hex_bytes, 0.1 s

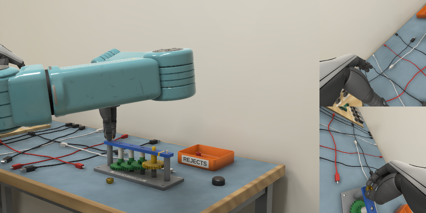R -139 277 1134, 0 100 0, -2 0 100, 8, tips 14 36 124, 24 59 125, 6 58 124. L -448 169 1287, 0 100 0, -62 0 -78, 96, tips 15 12 123, 21 -106 124, 4 -106 125. Base. Camera 375, 0 17 98, 100 1 0

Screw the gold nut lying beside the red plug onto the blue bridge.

80080080080A80CA89FFF800800800800800800800800800800800800800800800000800800800800800800800800800800800800
